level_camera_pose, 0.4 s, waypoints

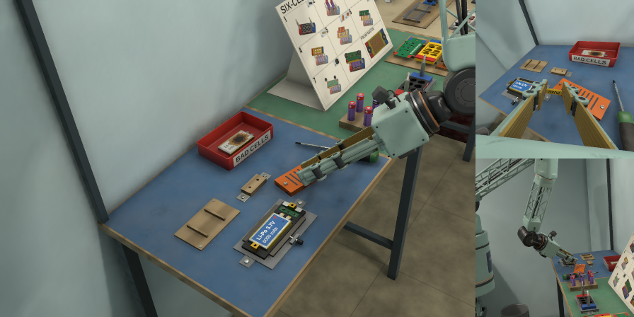R 100 703 807, -83 55 4, 26 32 91, 40. Base. Camera 771, -5 63 77, 100 8 0
R525676452417555504526532591040 B500500500

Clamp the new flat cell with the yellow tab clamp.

R517675454436576512560539570030
